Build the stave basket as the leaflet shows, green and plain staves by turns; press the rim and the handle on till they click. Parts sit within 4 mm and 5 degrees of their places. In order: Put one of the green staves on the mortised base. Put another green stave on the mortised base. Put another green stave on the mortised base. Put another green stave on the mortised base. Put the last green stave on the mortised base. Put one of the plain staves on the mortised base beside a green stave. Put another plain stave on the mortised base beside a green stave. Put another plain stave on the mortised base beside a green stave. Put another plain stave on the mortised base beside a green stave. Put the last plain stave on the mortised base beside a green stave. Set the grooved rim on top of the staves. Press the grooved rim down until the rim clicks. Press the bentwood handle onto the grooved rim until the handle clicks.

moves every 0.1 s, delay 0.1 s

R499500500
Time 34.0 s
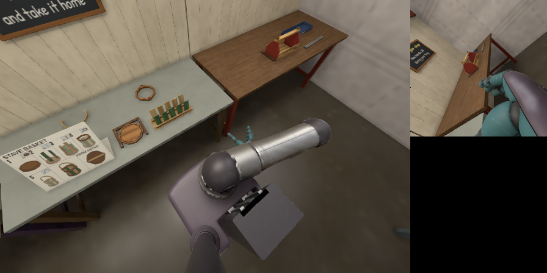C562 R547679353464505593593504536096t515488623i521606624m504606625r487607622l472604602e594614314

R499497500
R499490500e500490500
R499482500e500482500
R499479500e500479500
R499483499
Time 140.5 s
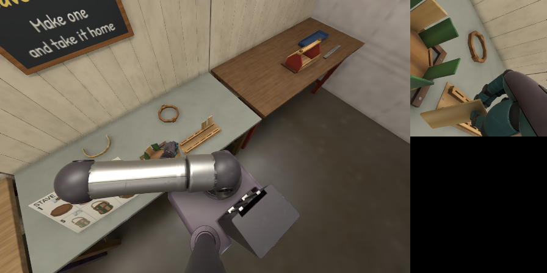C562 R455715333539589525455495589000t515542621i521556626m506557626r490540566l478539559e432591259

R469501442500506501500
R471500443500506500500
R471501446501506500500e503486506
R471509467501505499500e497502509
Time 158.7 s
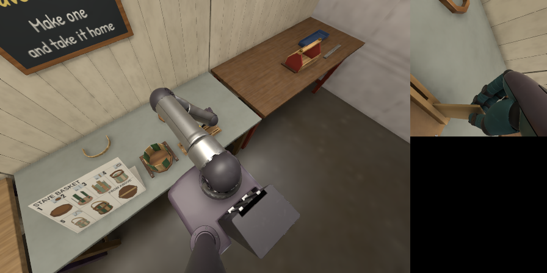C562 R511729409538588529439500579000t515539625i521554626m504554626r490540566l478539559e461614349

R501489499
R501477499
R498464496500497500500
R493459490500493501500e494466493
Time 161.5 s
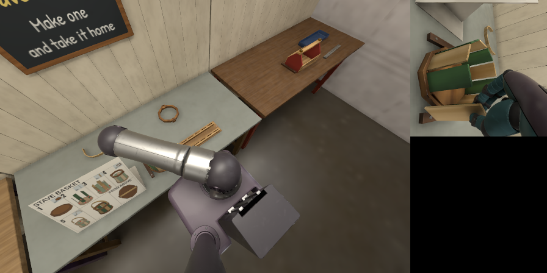C562 R451724338492588548400493496000t514539624i520554625m505554626r490540566l478539559e430610304

R486502500501496503500
R484502500501497503500e497500492
R485501499
R489502499
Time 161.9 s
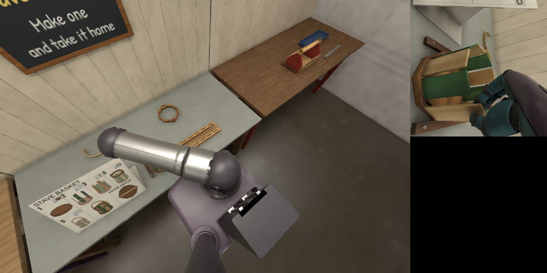C562 R446724338487587548401490492000t514539624i520554625m505554626r490540566l478539559e430611303

R494502499
R498502500
R500503501
R501504500
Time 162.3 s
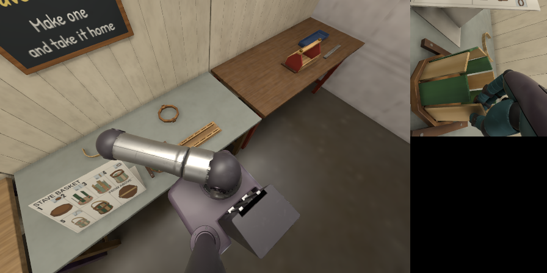C562 R443726338487586549401490492000t514539624i520554625m505554626r490540566l478539559e430611302

R502506500
R502507500
R502508500
R501509500
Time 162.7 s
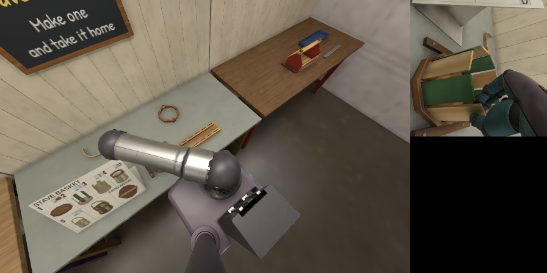C562 R443728338487586549401490492000t514539624i520554625m505554626r490540566l478539559e430614302

hold
hold
hold
Rt499500500i501500500m499500499
R502499500t499500500i501500500m499500500
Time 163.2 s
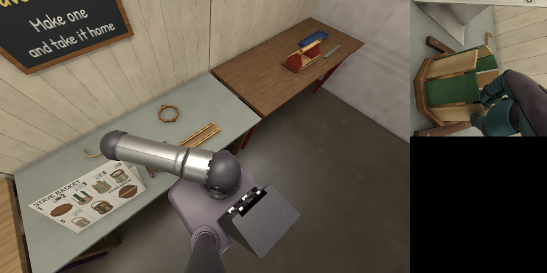C562 R443730338487586549401490492000t514539624i520554625m505555626r490540566l478539559e430615303

R501492500t500499500i500501500m500501500
R501483500t501498500i499503500m501503500
R501471500t501496500i499505500m500505500
R501464500t501488500i500512500m500512500
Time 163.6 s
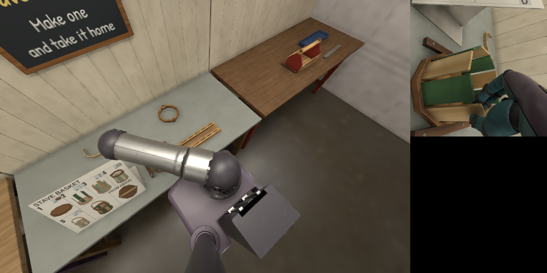C562 R443726338487586549401490492005t514537624i521557625m505557626r490540566l478539559e430613302

R501466500i502510500m501510500
R501474500
R502485500i502502500
hold
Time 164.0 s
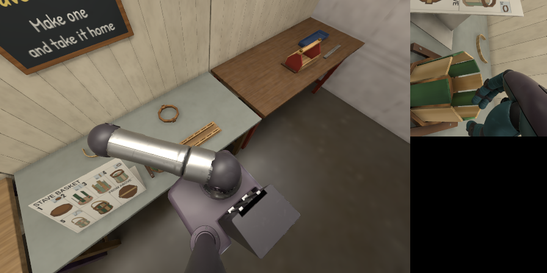C562 R443715338487586549401490492027t514526624i522568625m506568626r490540566l478539559e430600301

Ri501501500
R501499500
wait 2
Rt500496501i500505501m500503500r500500501
Rt500485502i500517502m500512501r500499514l501499504
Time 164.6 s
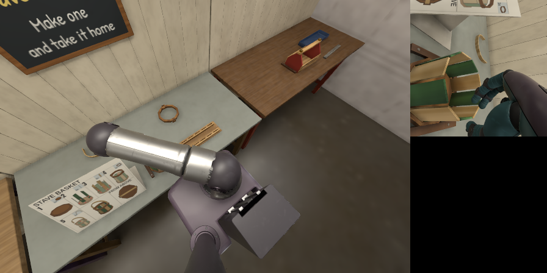C562 R443714338487586549401490492029t514525624i523570626m506569626r490540566l478539559e430600300

Rt500472501i499526501m499524502r498511539l501501526
Rt501469498i498530497m498526501r497546553l497524546
Rt501477497m498525498r497561539l492558539
Rm499516498r500549515l492561515
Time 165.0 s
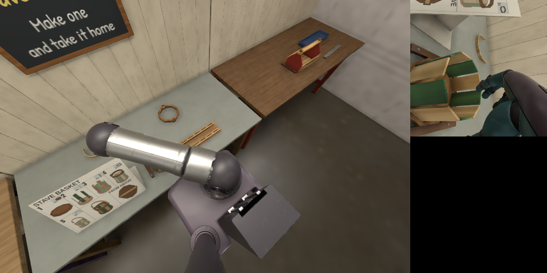C562 R443714338487586549401490492087t515495625i522600626m505594627r487566618l477550599e430600300

Rr501525500l496536498
Rr500512498l500513495
R502498500t500505501i499492501m500495499r500498498l501489503
R502488500t500512501i499483501m500488499r500490499l501490504
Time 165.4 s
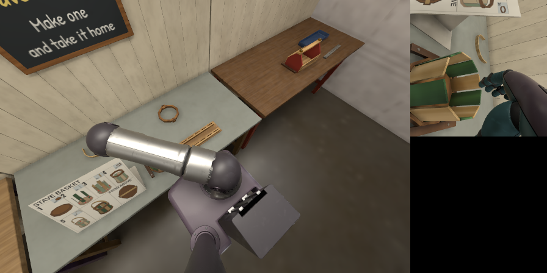C562 R443714338487586549401490492096t515489623i521603624m504605626r488604622l472596607e430600301

R501476500t500515501i500484501m500489500r500489500l500488503
R501461499t500513500i500487500m500487500r500488500l500490500e506462488
R501453499t500512500i500487500m500488500r500488500
R501455500t500513500m500488500r500488500
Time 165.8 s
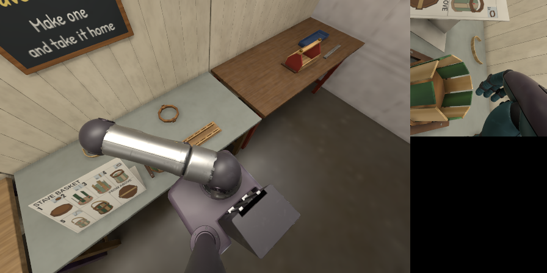C562 R443705338487586549401489492068t515505624i521585625m504590625r488589622l473580611e431592299

R502464500t500511500i500495500m500488500r500490500
R502479500t500504500i500497500m500499500
Rt501519497i500488498m500496499
Rt500506500i500497500m500498500
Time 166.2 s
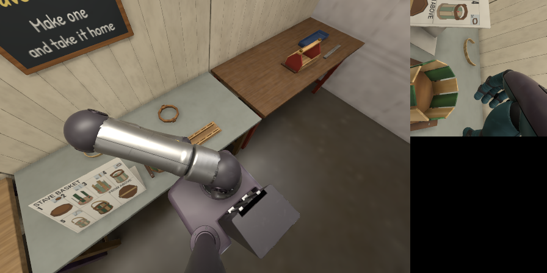C562 R443693338487586549401490492047t515516624i521576625m504580625r488578622l473578609e435578295

R501499500t501522495i500490498m500490499
Rt499492501i500506501m500498500
hold
Rt499486502m500503501 B504506500
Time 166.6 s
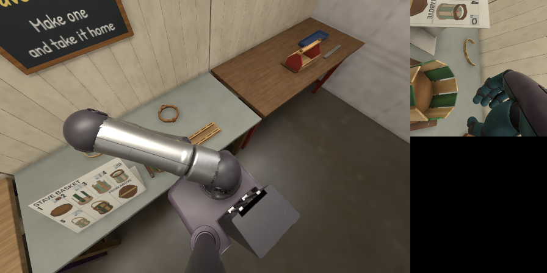C562 R443693338487586549401490492031t515527623i521571625m504574625r488577622l473578609e435577295

B512517500
B521528500
B529537500
B534544500
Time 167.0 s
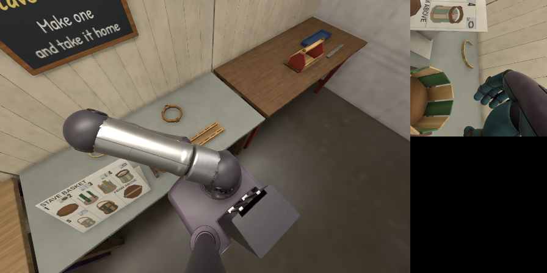C562 R442693338487586549401489492043t515518624i521576625m504577625r488577622l473578609e436577295

B536548500
B535547500
B532543500
B528537500
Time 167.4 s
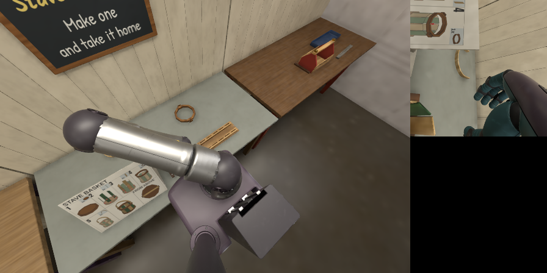C562 R443693338487586549401490492044t515518624i521576625m504577625r488577622l473578609e439577295

B522529499
B513518499
B505506500
hold
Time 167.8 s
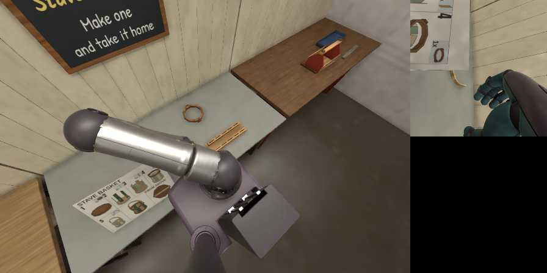C562 R444693338487586549401490492044t515518624i521576625m504577625r488577622l473578609e438577295

hold
hold
hold
hold
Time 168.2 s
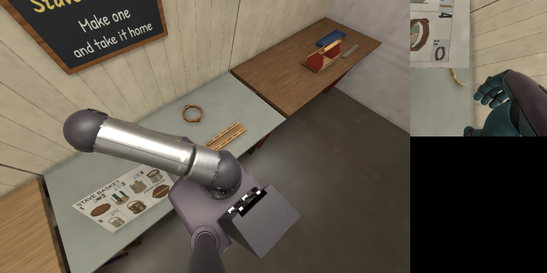C562 R443693338487586549401490492044t515518624i521576625m504577625r488577622l473578609e435577295

hold
hold
R504502507499504501500
R507506515498508502500
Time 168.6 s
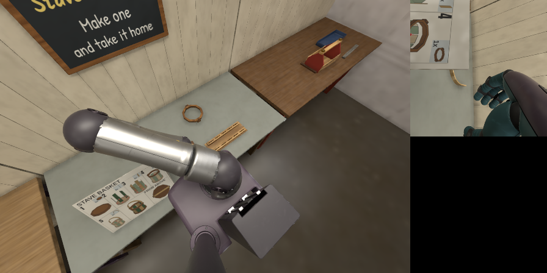C562 R443693338487586549401490492044t515518624i521576625m504577625r488577622l473578609e435577295

R511510526496514502500
R515513533495518503500
R516514537494520504500
R517515539494521504500
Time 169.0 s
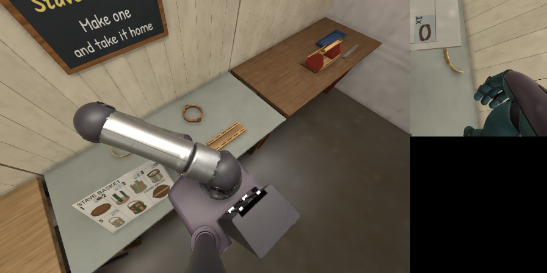C562 R447697348493588546401487510044t515518624i521576625m504577625r488577622l473578609e436580302

R517515539494522504500
R517514539494522504500e509508528
R516514539494522504500
R516515539494521503500
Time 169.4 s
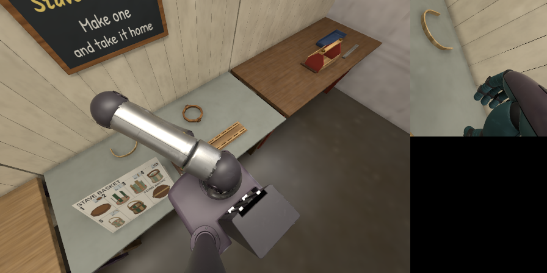C562 R453704363501592539410484541044t515518624i521576625m504577625r488577622l473578609e440584317

R517515540494521503500
R517515540494521504500
R517516540494521504500
R517518539494522504500
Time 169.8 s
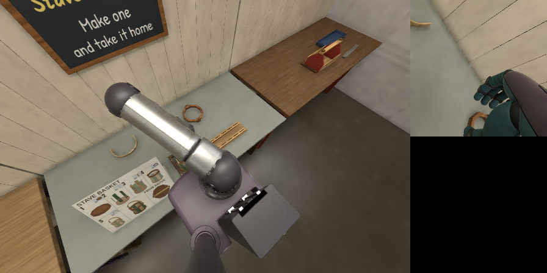C562 R458709376505595531423484561044t515518624i521576625m504577625r488577622l473578609e444585324

R517520539494522503500
R517521539494521503500
R517522540494521504500
R517524539494521504500
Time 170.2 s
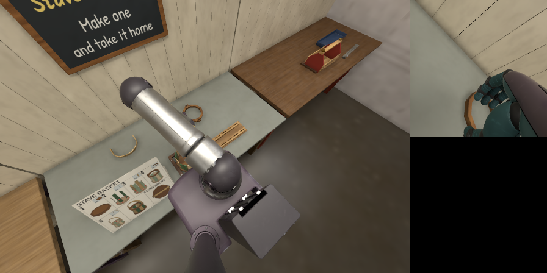C562 R464717390509597522442487581044t515518624i521576625m504577625r488577622l473578609e450589334

R517526539494522504500
R517528539494522503500
R517529539495522503500
R517530539495521503500
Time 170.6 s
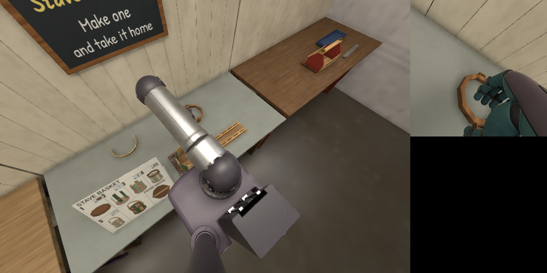C562 R470727404509599511467492594044t515518624i521576625m504577625r488577622l473578609e457595344

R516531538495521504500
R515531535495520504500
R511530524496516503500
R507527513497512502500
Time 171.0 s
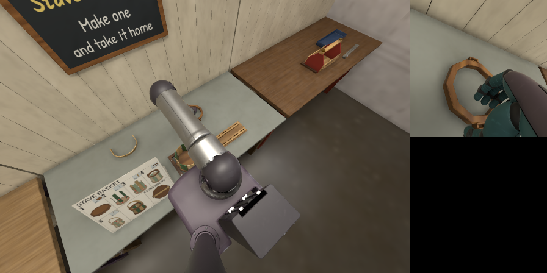C562 R475738417506600503493498600044t515518624i521576625m504577625r488577622l473578609e464607350

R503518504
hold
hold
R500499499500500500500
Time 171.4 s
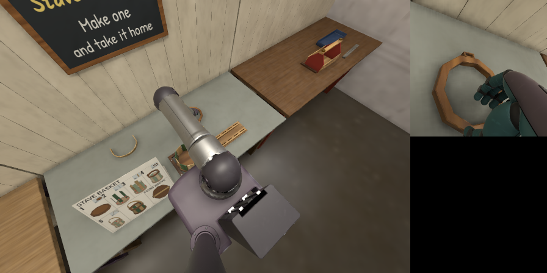C562 R476744419505600500500500600044t515518624i521576625m504577625r488577622l473578609e465615351

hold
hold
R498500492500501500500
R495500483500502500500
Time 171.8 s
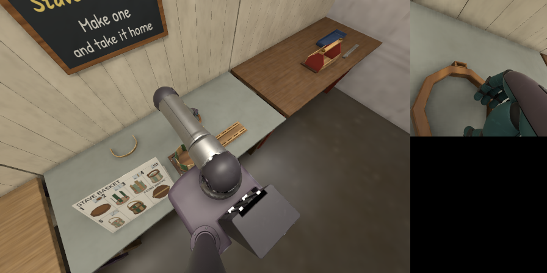C562 R476744418505600500501500600044t515518624i521576625m504577625r488577622l473578609e464615351

R491500472500503500500
R489500467500503500500
R489501469500503500500
R492500475
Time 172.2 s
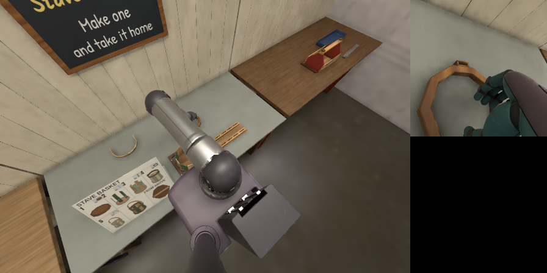C562 R473745409505600499504500600044t515518624i521576625m504577625r488577622l473578609e458614346

R496500485500502500500
hold
hold
hold
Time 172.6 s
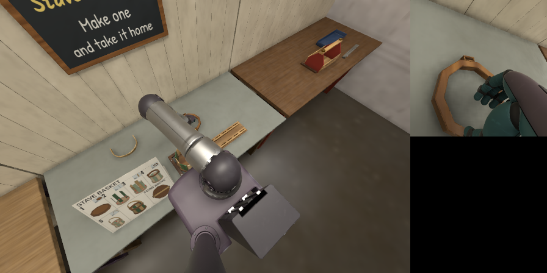C562 R471745404505600500506500600044t515518624i521576625m504577625r488577622l473578609e452614341

R500500492500499500500e494502494
R499499485e491502491
R498499481500499500500e489498488
R497498482500499500500e491497490
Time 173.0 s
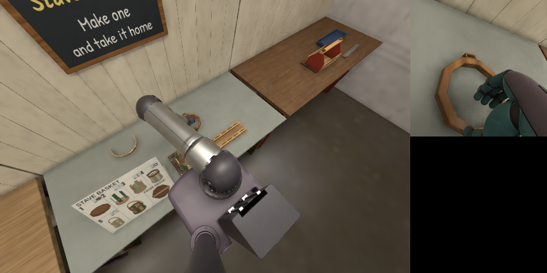C562 R471744401505600500505500600044t515518624i521576625m504577625r488577622l473578609e451614340

R499500488e494500493
R500501494500499500500e498501498
hold
hold
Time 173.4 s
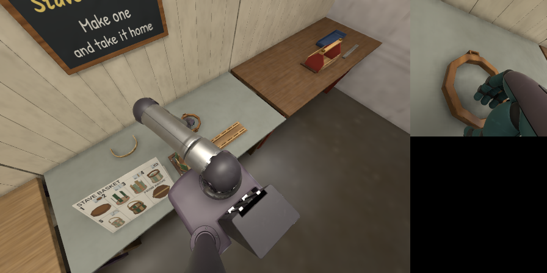C562 R470744397505600500504500600044t515518624i521576625m504577625r488577622l473578609e449614337

hold
R501508499t500505500i500495500m500495500r500495500l500496500
R501517499
R501522499t500505500i500495500m500495500r500495500l500496500
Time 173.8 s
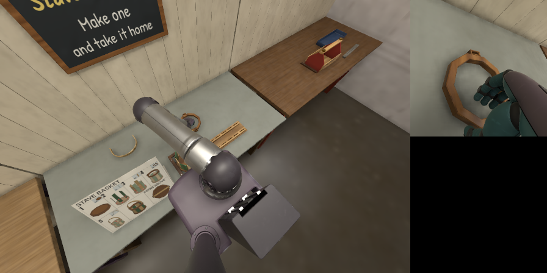C562 R470746397505600500504500600039t515520624i521573625m504574626r488574622l473576609e449614337

R500520500t500504500i500495500m500495500r500495500l500496500
R500513500t500503500i500496500m500495500r500495500l500496500
Rt500503500i500495500m500495500r500495500l500496500
Rt500504500i500495500m500495500r500495500l500495500
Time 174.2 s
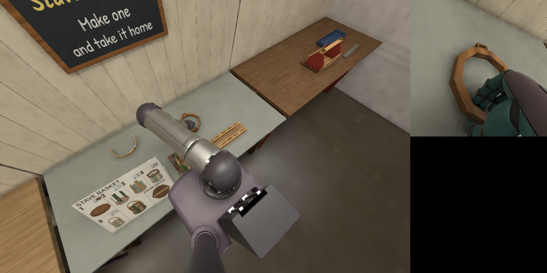C562 R470752397505600499504500600028t515525624i521567625m504568626r488568622l473571609e449621337

Ri500495500m500495500r500495500l500495500
Rt500504500i500495500m500494500r500495500l500495500
Rt500504500i500495500m500494500r500495500l500495500
Rt500504500i500495500m500494500r500495500l500495500
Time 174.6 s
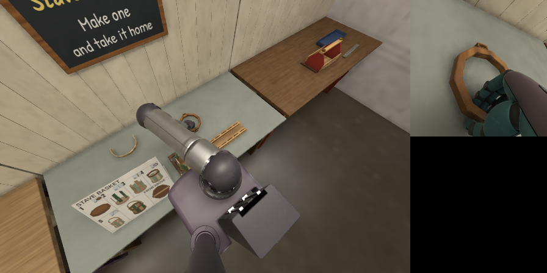C562 R470752397505600500504500600016t515530624i521561625m504560626r488561622l473564609e449622337

Rt500504500i500495500m500500499r500495500l500494500
Rt500499500i500494500r500495500l500499500
Rt501509497i500495498m500496498r500494500l500499500
Rt503528489i499486494m500490497r500496498l500498499
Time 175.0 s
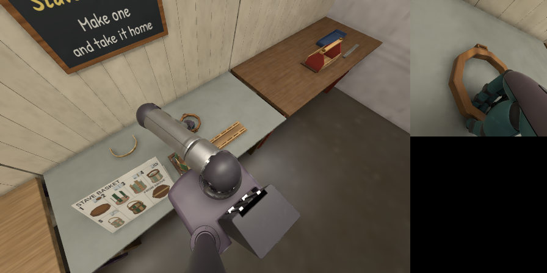C562 R470752397505600500504500600014t515529625i521557626m504560625r488557622l473560610e449622337

Rt506544477i499479489m501486495r501493497
Rt506547473i499476487m501487494r501492497l500497499
Rr501494497
Ri500474487m500486493r501494497
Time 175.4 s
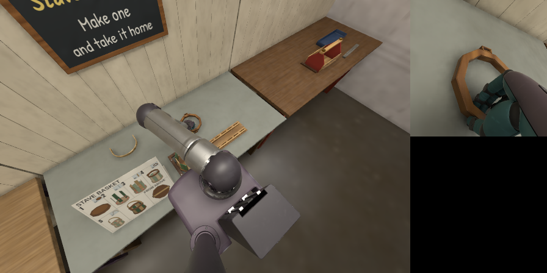C562 R470752397505600500504500600009t516533624i520557625m504556625r488555622l473557608e449622337

Rt505544474r501494497
Rl500499500
hold
hold
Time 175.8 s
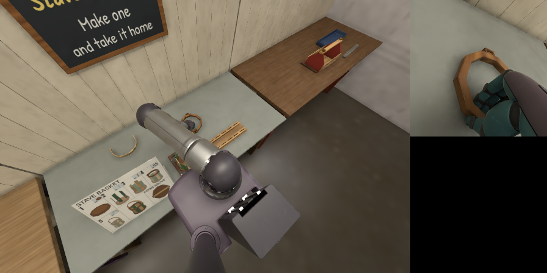C562 R470752397505600500504500600008t517533624i520558625m502556625r488554621l473557608e449622337

hold
R501493500
R501486500t503544474i499473486r500496498l500499500
R501479500
R501475499
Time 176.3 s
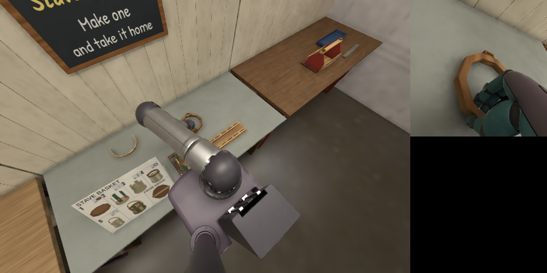C562 R470750397505600500504500600008t517534623i521558626m502556625r488554621l473556608e449620337

R501476499
R501480500
R501488500t502543475m503486492
hold
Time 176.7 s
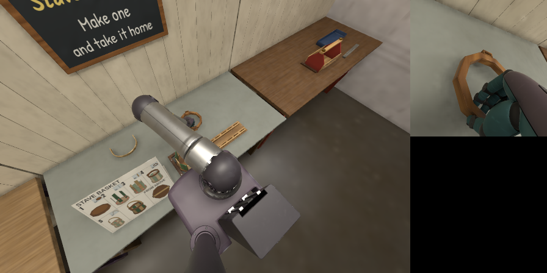C562 R470741397505600500504500600008t517534623i521558626m503556625r487554621l473556608e449610337

hold
hold
R503494496501496500500
R505488491501491500500
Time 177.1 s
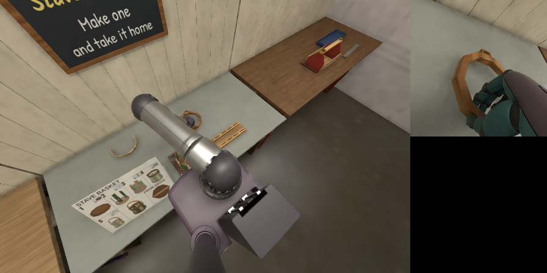C562 R470741397505600499504500600008t518534623i522558626m506556625r487555621l473556608e449610337

R507480485501486500500t500543475
R508474481500482501500
R509471478500479501500
R509471477500478501500
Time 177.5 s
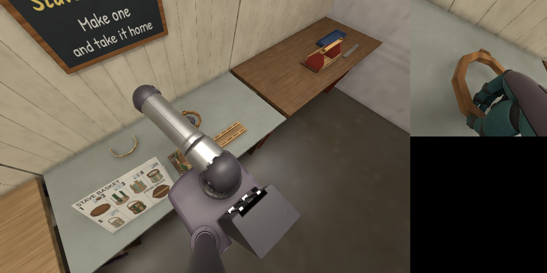C562 R472734392505600501486500599008t517534623i522558626m506556625r487555621l473556608e452603341

R509472476501478501500
R509473476501478501500
R510475476501478501500
R511477475500478501500e511484505
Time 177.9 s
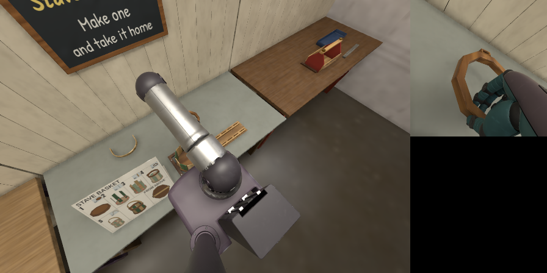C562 R475724384504600504459498591008t517534623i522558626m506556625r487555621l473556608e458592344

R511480474500478501500
R511483474500478501500
R511486473501478501500
R511487473501478501500t499543476m499485492r501494498l500499500
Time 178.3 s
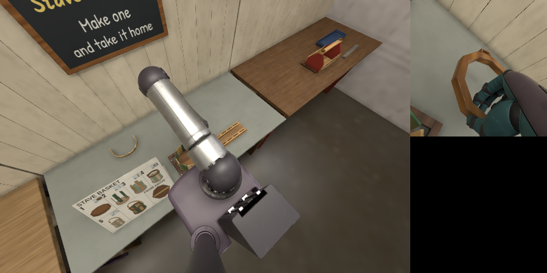C562 R479718373502600505433497574008t517534623i522558626m506556625r487555621l473556608e462588346

R512489472500478501500
R512491471500478501500
R512493471500478501500m504484491
R512495470501478501500e501511504
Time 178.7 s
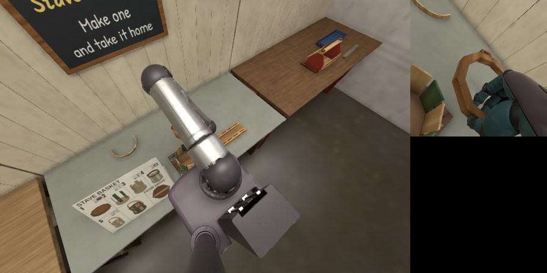C562 R482714363500600506415496553008t516534624i521558626m500556625r487554622l473555608e464588347

R513497470501479501500e499514504
R513499469500478501500
R513499470500478501500
R513500470500478501500
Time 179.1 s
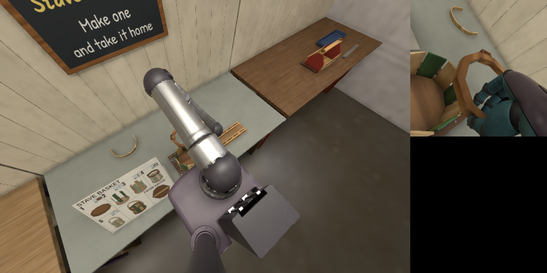C562 R486714354497600506405496532008t516534624i521558626m501556625r487554622l473555608e464592348

R512500470501479501500
R512500469501478501500t499543476i498472485m504483490r501494497
R512501470500478501500
R512504472500479501500
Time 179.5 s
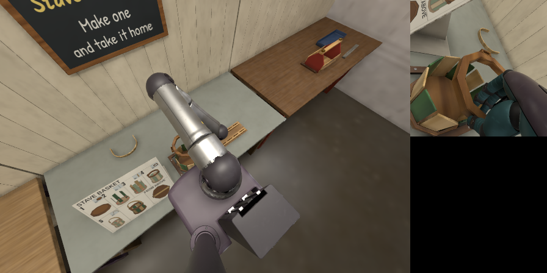C562 R490714342494600506400494501009t516533624i521558625m507556625r487555622l473555608e463599350

R509512481500483500500m498485492e494523499
R505517489500488500500
R502515496500493500500
Rt500543476i499473486m504483490
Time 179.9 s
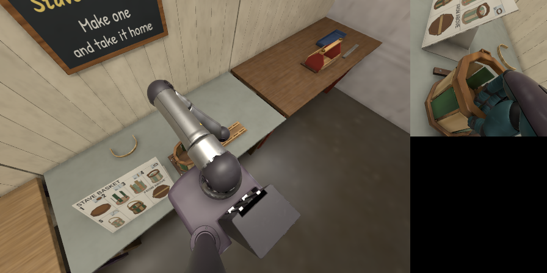C562 R493718337494600505401494484008t515533624i520557625m500556625r487555621l473555608e462607350

hold
hold
R500502499500501500500
R499504499501502500500
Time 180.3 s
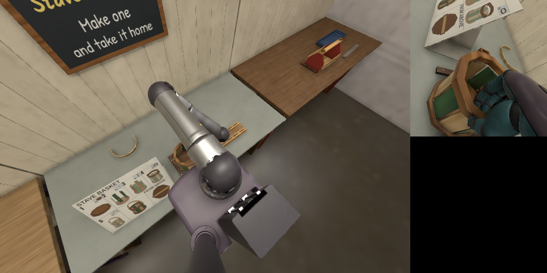C562 R493719337493600505402494483009t515533624i521557625m503556625r487555622l473555608e462607350

R499505499
R500505499
R500504499500501501500
R501505499
